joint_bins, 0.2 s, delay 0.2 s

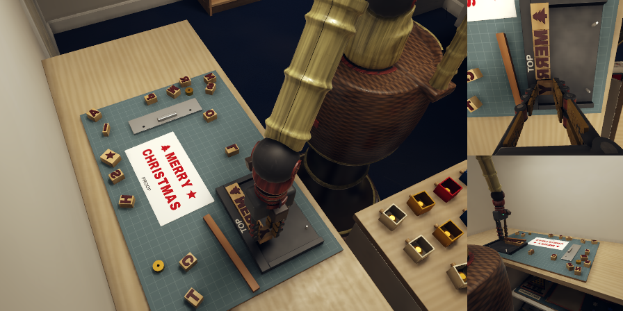R joints -27 25 32 87 -1 35 -59, 556 262 71, 0 -1 -100, -100 7 0, 33. Torso joints 245. Base. Camera 821 562 887, -31 -51 -80, -86 52 0

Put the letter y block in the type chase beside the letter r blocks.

128 129 129 127 128 126 128 55 128 128 128 128
